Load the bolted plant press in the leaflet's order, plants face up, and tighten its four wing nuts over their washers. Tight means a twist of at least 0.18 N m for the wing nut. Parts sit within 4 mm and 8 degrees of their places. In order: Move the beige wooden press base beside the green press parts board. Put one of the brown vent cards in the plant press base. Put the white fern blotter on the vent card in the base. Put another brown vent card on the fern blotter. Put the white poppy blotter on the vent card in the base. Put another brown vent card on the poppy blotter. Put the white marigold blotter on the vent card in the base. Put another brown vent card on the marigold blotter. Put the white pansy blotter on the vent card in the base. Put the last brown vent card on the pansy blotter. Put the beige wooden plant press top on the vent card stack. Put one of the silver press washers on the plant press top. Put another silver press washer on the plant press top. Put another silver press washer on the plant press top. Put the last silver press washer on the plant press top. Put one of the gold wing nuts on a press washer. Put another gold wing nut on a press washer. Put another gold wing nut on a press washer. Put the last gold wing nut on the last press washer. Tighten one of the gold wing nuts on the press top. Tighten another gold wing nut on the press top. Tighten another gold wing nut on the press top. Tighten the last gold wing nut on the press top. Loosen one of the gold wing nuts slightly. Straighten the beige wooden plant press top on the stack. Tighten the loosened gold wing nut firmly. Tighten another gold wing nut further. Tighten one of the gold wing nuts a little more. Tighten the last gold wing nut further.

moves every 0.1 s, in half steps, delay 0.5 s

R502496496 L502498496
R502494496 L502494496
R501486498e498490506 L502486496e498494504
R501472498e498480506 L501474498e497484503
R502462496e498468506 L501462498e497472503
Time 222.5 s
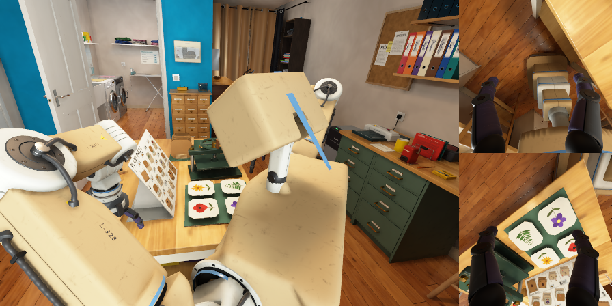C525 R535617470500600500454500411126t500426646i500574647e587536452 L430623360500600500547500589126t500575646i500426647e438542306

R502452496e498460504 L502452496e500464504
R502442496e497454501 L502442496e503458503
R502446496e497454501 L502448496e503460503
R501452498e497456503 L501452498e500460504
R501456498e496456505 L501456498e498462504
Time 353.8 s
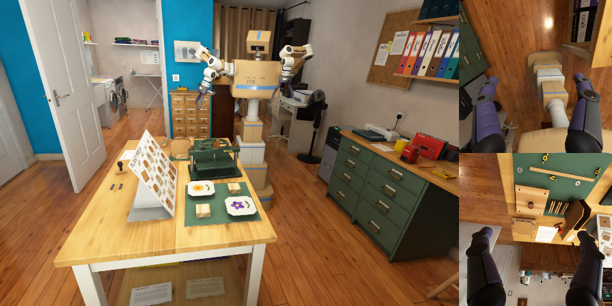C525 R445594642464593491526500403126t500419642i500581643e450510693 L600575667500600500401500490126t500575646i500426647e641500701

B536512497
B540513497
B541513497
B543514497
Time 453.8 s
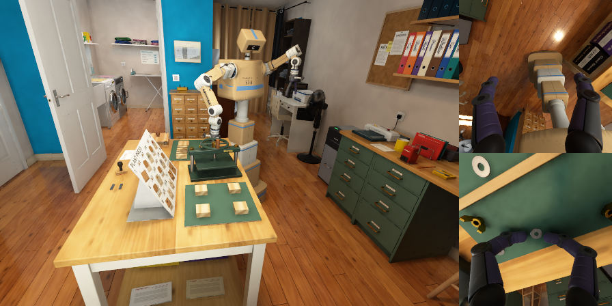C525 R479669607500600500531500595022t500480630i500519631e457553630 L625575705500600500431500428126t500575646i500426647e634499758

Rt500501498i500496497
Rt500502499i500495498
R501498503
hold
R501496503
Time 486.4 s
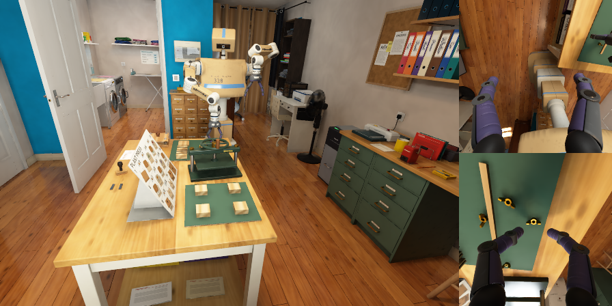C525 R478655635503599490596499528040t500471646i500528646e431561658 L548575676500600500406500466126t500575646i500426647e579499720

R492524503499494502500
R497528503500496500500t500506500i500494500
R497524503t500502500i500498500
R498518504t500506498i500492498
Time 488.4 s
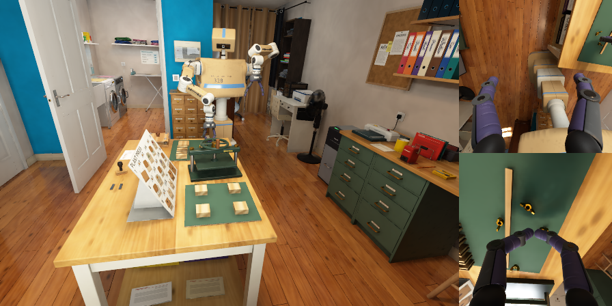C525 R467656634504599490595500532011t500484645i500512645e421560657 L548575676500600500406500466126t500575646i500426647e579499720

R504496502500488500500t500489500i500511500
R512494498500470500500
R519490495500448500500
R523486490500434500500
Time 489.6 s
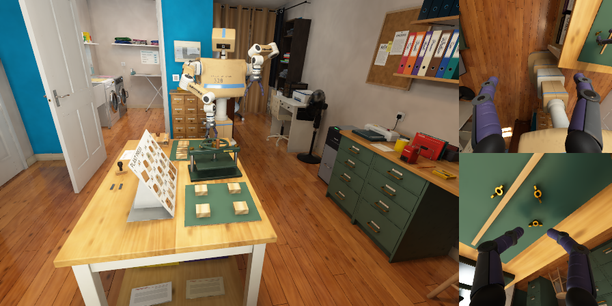C525 R473654631508599494559500581039t500472646i500528646e425556656 L548575676500600500406500466126t500575646i500426647e579499720

hold
hold
hold
R499506502498508499500
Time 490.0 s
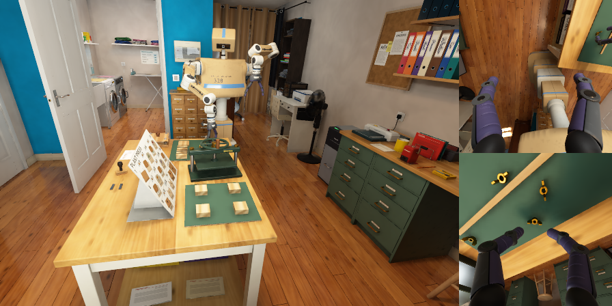C525 R474656630509600496547500588039t500472646i500528646e428556656 L548575676500600500406500466126t500575646i500426647e579499720

R497518501498514499500
R496526500500512500500
R497528503500508500500t500506500i500495500
R499522502t500501500i500498500
R500514504t500505498i500492498
R499506502t500505500i500496500
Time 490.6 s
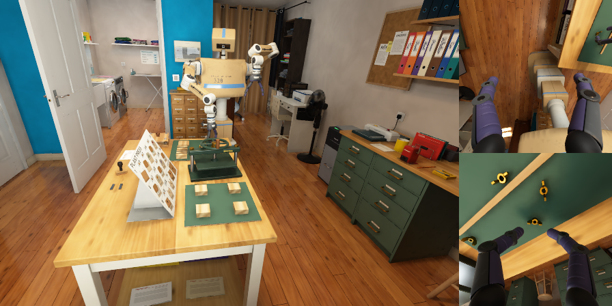C525 R474656630509599495549500587039t500472646i500528646e428557657 L548575676500600500406500466126t500575646i500426647e579499720

Rt500504501i500496501
Rt500499500i500499500
Rt500503498i500491497
Rt500509496i500484494
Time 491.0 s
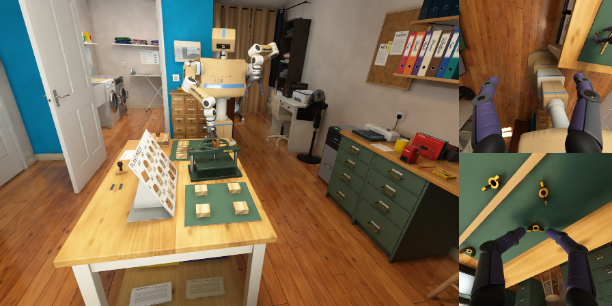C525 R474662630509599495555500584034t500475646i500525646e429561658 L548575676500600500406500466126t500575646i500426647e579499720

R498494504t500511496i500483494
R492482503500502500500t500512496i500483494
R480470502
R445462501500504500500
R409456500500506500500e412462488
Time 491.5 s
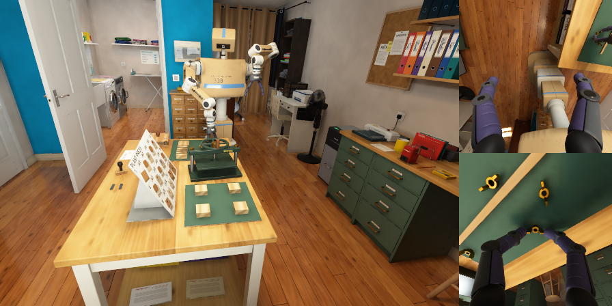C525 R474663630509599494555500584028t500477645i500521646e430562658 L548575676500600500406500466126t500575646i500426647e579499720

R385454496500508500500
R378456497500510500500
R376458497502512501500
R373458498502514501500
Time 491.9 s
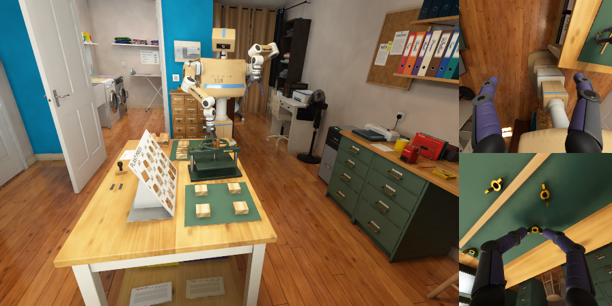C525 R472661630509599494555500583025t500478645i500520645e427560657 L548575676500600500406500466126t500575646i500426647e579499720

R377462499502516501500
R375464499500516500500
R373464498500516500500
R375468499502518501500
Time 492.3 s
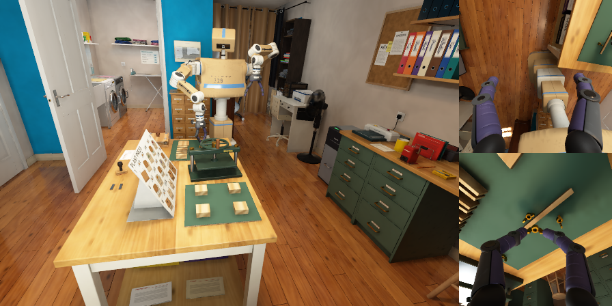C525 R451652629509599493560501580025t500478645i500520645e406552657 L548575676500600500406500466126t500575646i500426647e579499720

R373470498502520501500
R376472497500520500500e449482540
R373476498499520502500e457486536
R373482498499522502500e466490536
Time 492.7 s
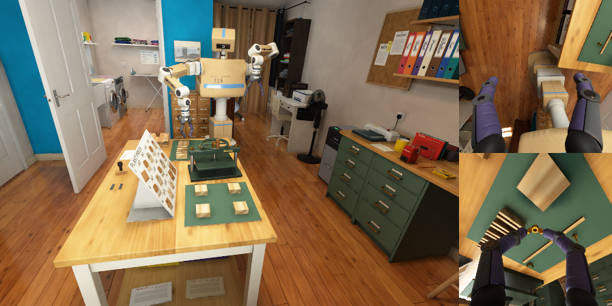C525 R425645628508599492568500573025t500478645i500520645e385547664 L548575676500600500406500466126t500575646i500426647e579499720

R375488499500522500500
R382496499500520500500
R399504500499516502500
R418508499499514502500
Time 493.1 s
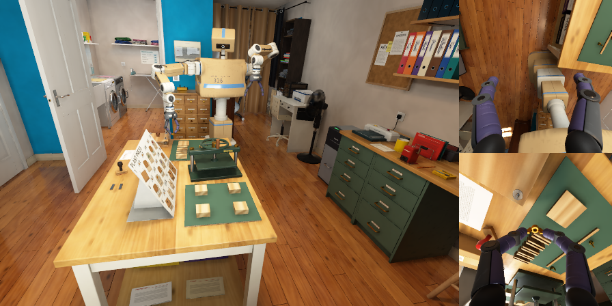C525 R399639627507599492577500564025t500478645i500520645e370543674 L548575676500600500406500466126t500575646i500426647e579499720

R446508500499510502500
R465508501
R484502502
hold
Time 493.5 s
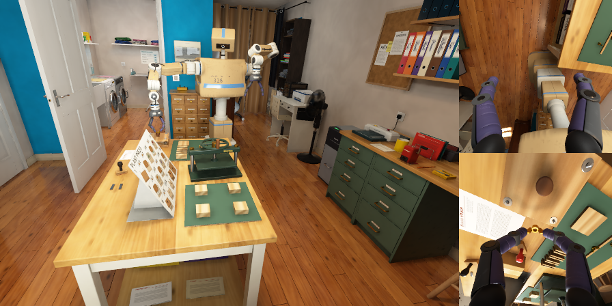C525 R374638626506599491586499552025t500478645i500520645e364542680 L548575676500600500406500466126t500575646i500426647e579499720

R500496504
hold
hold
hold
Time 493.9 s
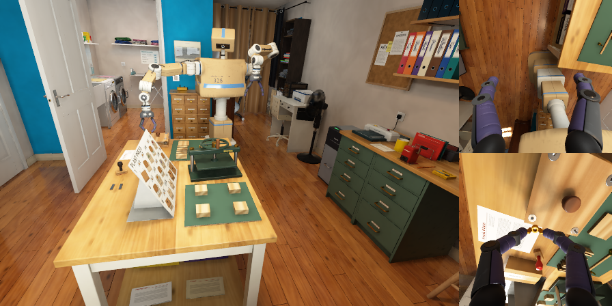C525 R361640625505599491589499545025t500478645i500520645e364543680 L548575676500600500406500466126t500575646i500426647e579499720

hold
R503496503
R505496504
R507496505
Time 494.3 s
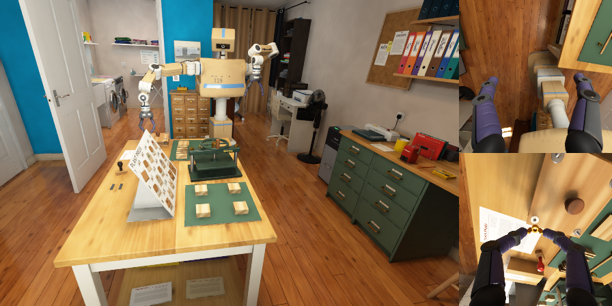C525 R360640625505599491589500545025t500478645i500520645e364544680 L548575676500600500406500466126t500575646i500426647e579499720

hold
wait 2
R500504500
R500514500
R499522502
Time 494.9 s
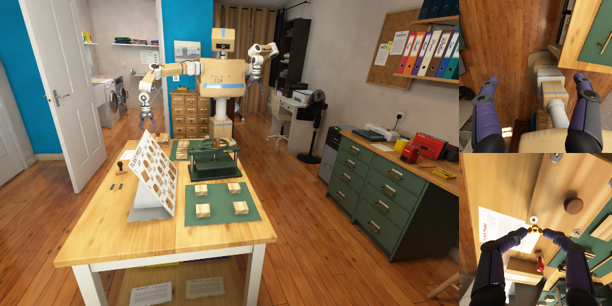C525 R360640626505599491589500545025t500478645i500520645e364544680 L548575676500600500406500466126t500575646i500426647e579499720

R499522502
R501520503
R501514503499502502500
R502510505499508502500
R503506503500518500500
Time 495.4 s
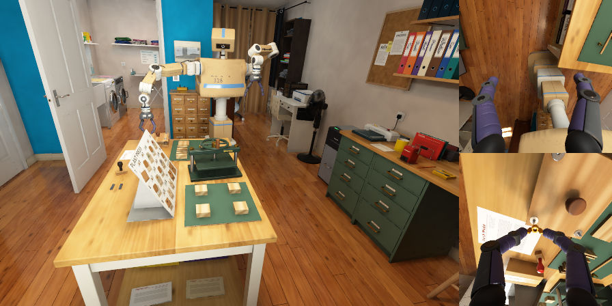C525 R360644625505599491589500545025t500478645i500520645e366545679 L548575676500600500406500466126t500575646i500426647e579499720

R503502503500538500500
R504498502500554500500t500509497i500488496
R503496503500554500500t500503499i500496499
R503496503500542500500t500499500i500501500
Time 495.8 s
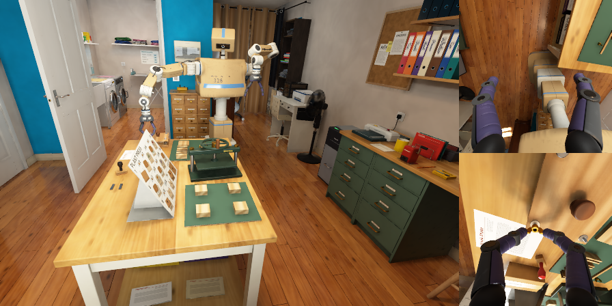C525 R360648625504599491590500543025t500478645i500520645e367547678 L548575676500600500406500466126t500575646i500426647e579499720

R503496503500524500500t500497500i500503500
R503494503t500497500i500504500
R503490503
R507482505500498500500t500499500
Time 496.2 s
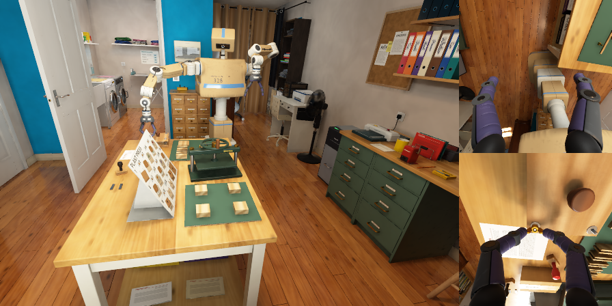C525 R360648625502600490598500518026t500478645i500520645e367548678 L548575676500600500406500466126t500575646i500426647e579499720

R529466503500486500500i500503500
R557452504499474502500i500503501
R585454503501460503500t500499501
R601466502503448503500i500502501e517482479
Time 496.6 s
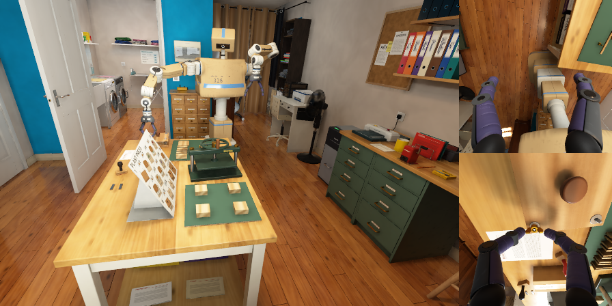C525 R360648625500600490600500503033t500474645i500524646e367548678 L548575676500600500406500466126t500575646i500426647e579499720

R611478502504440502500
R611486504503438503500t500499500
R610496506503438503500
R606502505503438503500
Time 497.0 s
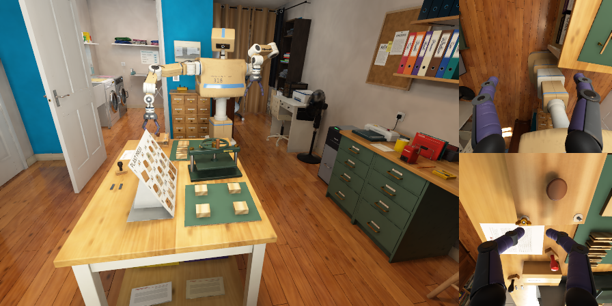C525 R368641625501599490599501515036t500473645i500526646e365545680 L548575676500600500406500466126t500575646i500426647e579499720

R608508505506436502500
R606512505504438502500
R606516505504438502500e574506452
R606520505503438503500e581508455
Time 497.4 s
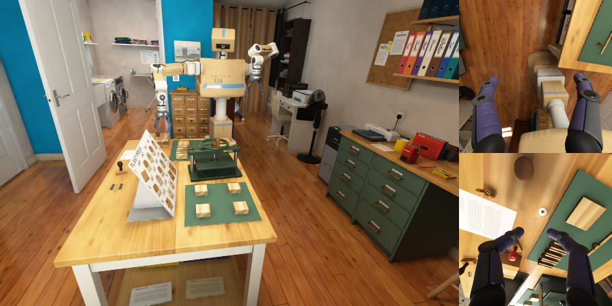C525 R389638625501600492584503554039t500472646i500527647e368543675 L548575676500600500406500466126t500575646i500426647e579499720

R606524505501440503500e589510457
R608530505501442503500e595520463
R606532505501446503500e598524471
R599536506501452503500e602528477
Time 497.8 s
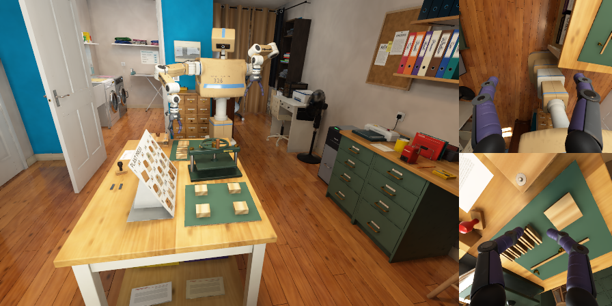C525 R411641626502600496553502585039t500471646i500527647e379544667 L548575676500600500406500466126t500575646i500426647e579499720

R584536506502460501500
R569532505502470501500
R546524504500482500500
R529512503498490499500
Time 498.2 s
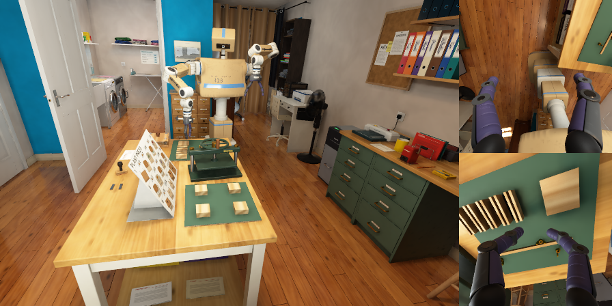C525 R436648626501600499508501600039t500471646i500527647e401547657 L548575676500600500406500466126t500575646i500426647e579499720

R512504503
R503498503497498501500
R499496502
R499496502500500500500
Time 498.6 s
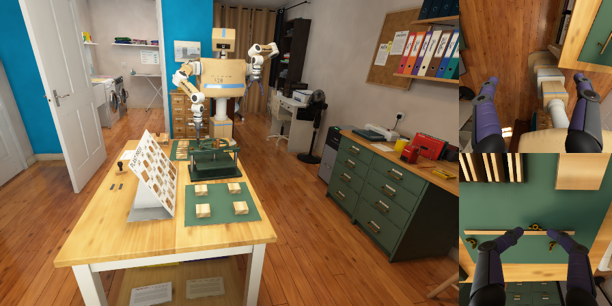C525 R449654626500600501486499599039t500471646i500527647e415551655 L548575676500600500406500466126t500575646i500426647e579499719

hold
hold
hold
R500496504
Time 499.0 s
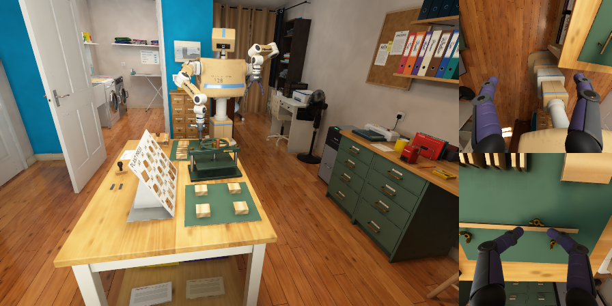C525 R452656626500600500483500599039t500471646i500527647e419553655 L548575676500600500406500466126t500575646i500426647e579499720

R498500504500506500500
R496508505500516500500
R496518505500522500500
R495524507500522500500
R498526506500516500500t500511500i500490500
R498522504t500504499i500495499
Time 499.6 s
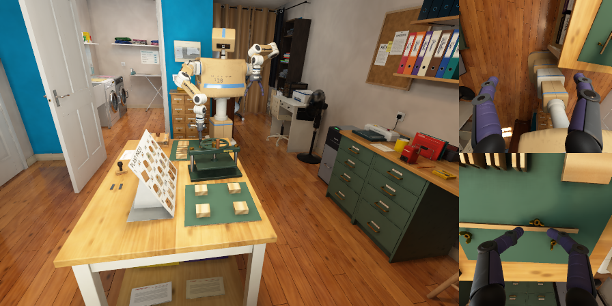C525 R452656626500600500484500599039t500471646i500527647e418553655 L548575676500600500406500466126t500575646i500426647e579499720

R501514503t500503500i500496500
R500504504t500502500i500498500
Rt500508498i500490497
Rt500513496i500483494
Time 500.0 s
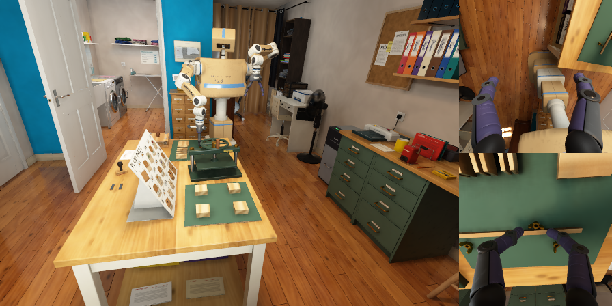C525 R451660627500600500496500600039t500471646i500527647e419556656 L548575676500600500406500466126t500575646i500426647e579499720

Rt500514495i500480492
hold
R498492504
R497482503i500481493
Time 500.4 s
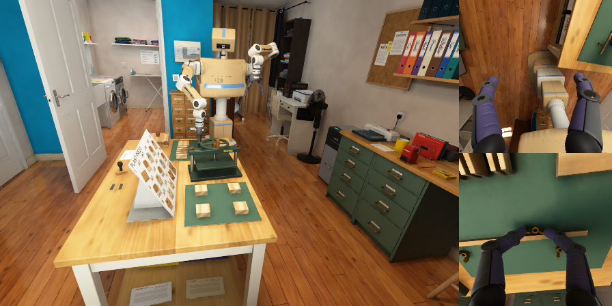C525 R451663627500600501499499600029t500477646i500522647e420559657 L548575676500600500406500466126t500575646i500426647e579499720

R477466504498504499500
R445450508500508500500
R413442507500514500500
R392440510500520500500
R383446512502526501500
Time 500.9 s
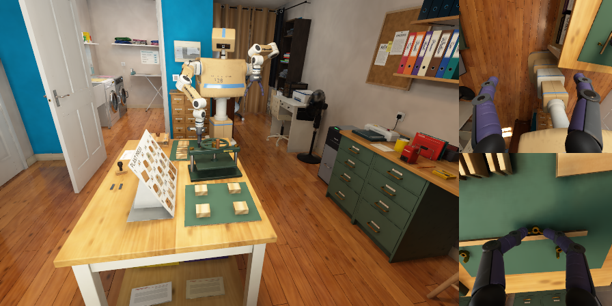C525 R451663627500600500499500600025t500479646i500521646e420558657 L548575676500600500406500466126t500575646i500426647e579499720

R381450510502528501500
R380454509502530501500
R381458512500532500500
R385464511500534500500
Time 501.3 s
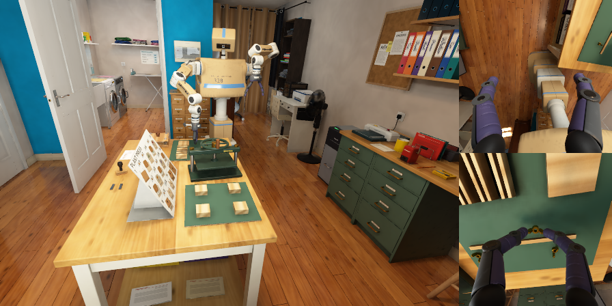C525 R438653628500600499506501600025t500479646i500521646e401550657 L548575676500600500406500466126t500575646i500426647e579499720

R394470511502532501500e448478537
R413480507502526501500e466488525
R430490506499520502500e475496520
R456500508499512502500
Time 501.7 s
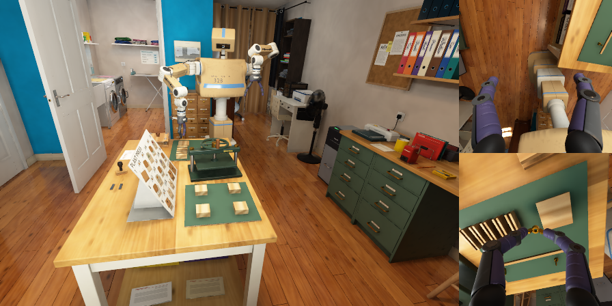C525 R416645629500600500524500597025t500479646i500521646e386545663 L548575676500600500406500466126t500575646i500426647e579499720

R476502505
R492500503
hold
hold
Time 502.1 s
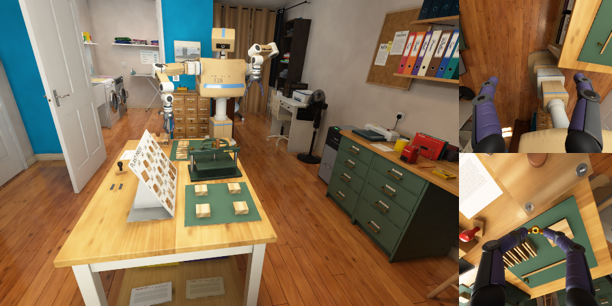C525 R393639630501600500546500589025t500479646i500521646e371542673 L548575676500600500406500466126t500575646i500426647e579499720

hold
hold
hold
R501506503
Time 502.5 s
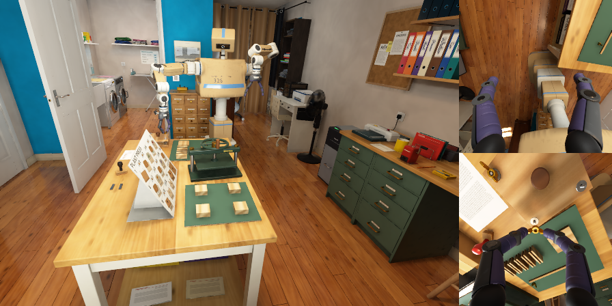C525 R388640631500600500549500587025t500479646i500521646e370542674 L548575676500600500406500466126t500575646i500426647e579499720

R501516503
R499524502
R501526503
R501520503
R501514503500502500500
R501510503500508500500
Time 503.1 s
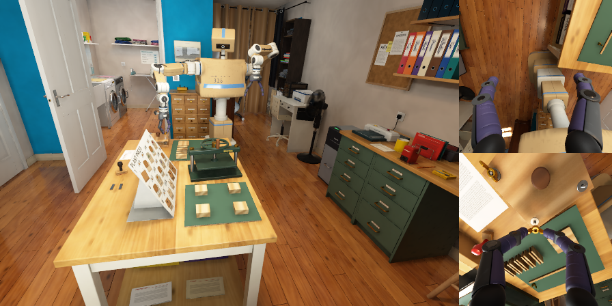C525 R388642631500600500549500587025t500479646i500521646e371543673 L548575676500600500406500466126t500575646i500426647e579499720

R501506503498518499500
R501500503498538499500
R503498503500554500500t500510497i500486496
R501498503500554500500t500503499i500495499
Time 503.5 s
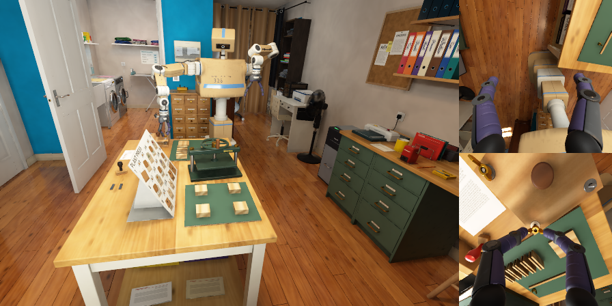C525 R388647630500600500549500587025t500479646i500521646e372545672 L548575676500600500406500466126t500575646i500426647e579499720

R503496503500542500500t500499500i500501500
R500496504500524500500t500497500i500503500
Rt500495500i500505500
R501492503t500495500i500506500
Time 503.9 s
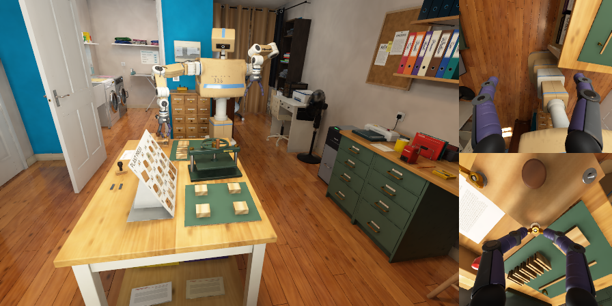C525 R388648630500600500565500576025t500479646i500521646e372546672 L548575676500600500406500466126t500575646i500426647e579499720

R506482502500496500500i500504500
R522464505500482500500
R541452506500464500500
R561454510500446500500
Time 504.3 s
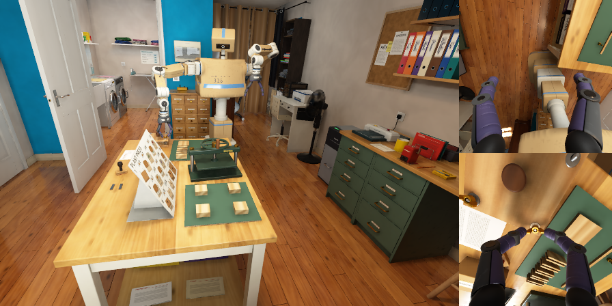C525 R388648631500600500582500558031t500476646i500523646e372547673 L548575676500600500406500466126t500575646i500426647e579499720

R575466511500434500500e524484478
R583480513500428500500e533488472
R582488512500428500500e542488467
R583496513500426500500e546494467
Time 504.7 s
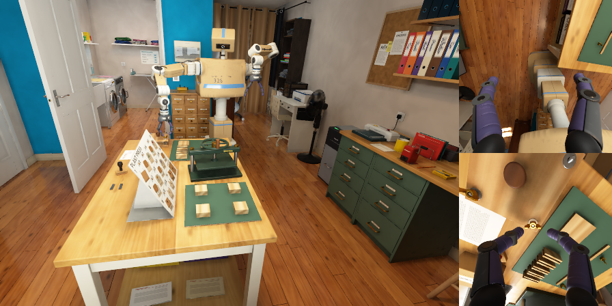C525 R392643631500600500574500568040t500472646i500528646e372544673 L548575676500600500406500466126t500575646i500426647e579499720

R583498513500426500500
R583506514500426500500
R585506515501426498500
R582512516501428498500
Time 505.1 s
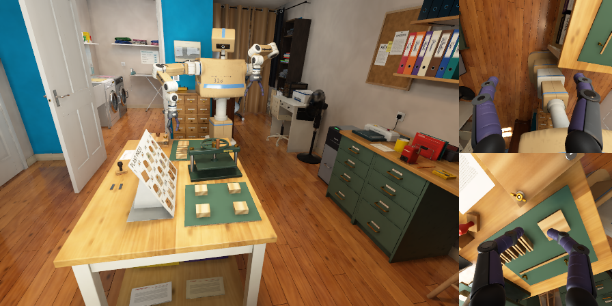C525 R405638632500600500540500592040t500472646i500528646e375542670 L548575676500600500406500466126t500575646i500426647e579499720

R583516514500428500500
R583520513500428500500
R583522514500430500500
R585526515500428500500
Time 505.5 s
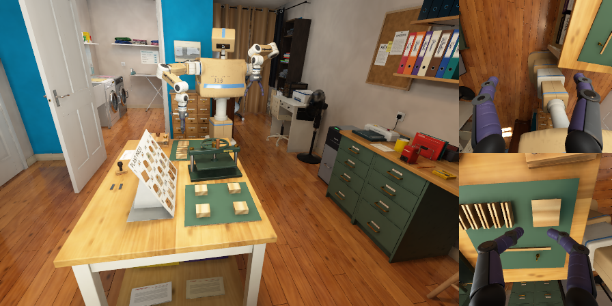C525 R422639634500600500488500599040t500471646i500528646e384541663 L548575676500600500406500466126t500575646i500426647e579499720

R583528514498432499500
R576532514498438499500
R570536514498444499500
R555532509498458499500
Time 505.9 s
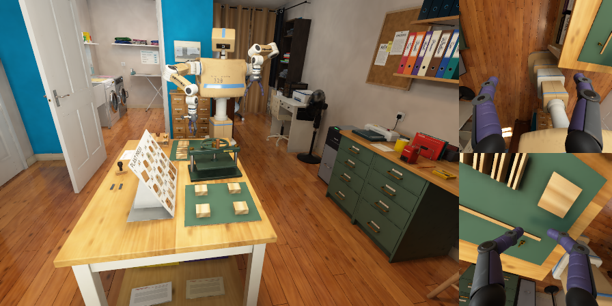C525 R441644637500600501436499577040t500471646i500528646e401544656 L548575676500600500406500466126t500575646i500426647e579499720

R542526509499470497500
R524514505501482498500
R511506505500492500500
hold
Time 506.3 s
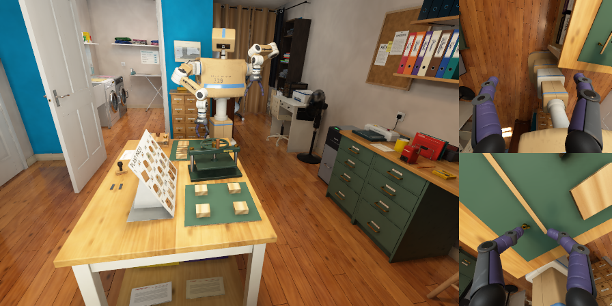C525 R455650639499600500411499545040t500471646i500528646e413547655 L548575676500600500406500466126t500575646i500426647e579499720

hold
hold
hold
hold
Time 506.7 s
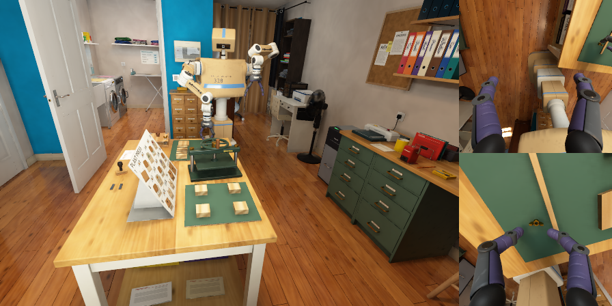C525 R463656640500600501404500526040t500471646i500528646e423551655 L548575676500600500406500466126t500575646i500426647e579499720

hold
hold
R497498501
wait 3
R497506503500498500500
R495516502
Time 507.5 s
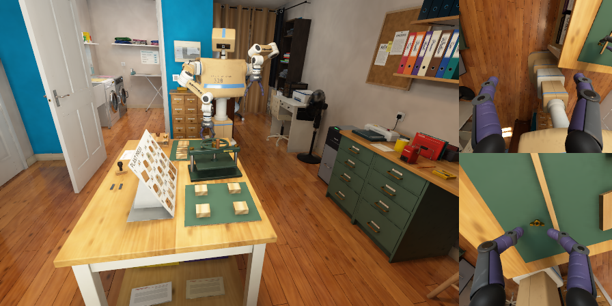C525 R463656640500600500404500527040t500471646i500528646e423551655 L548575676500600500406500466126t500575646i500426647e579499720

R495526502
R497528501t500506500i500494500
R499524502498498499500t500501500i500498500
R501514503t500506498i500492498
R498506504t500505500i500496500
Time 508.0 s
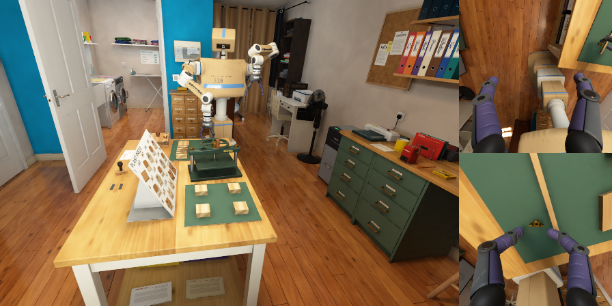C525 R463656640500600500404500526040t500471646i500528646e423551655 L548575676500600500406500466126t500575646i500426647e579499720

Rt500504501i500496501
Rt500499500i500499500
Rt500504498i500491497
Rt500510496i500484494
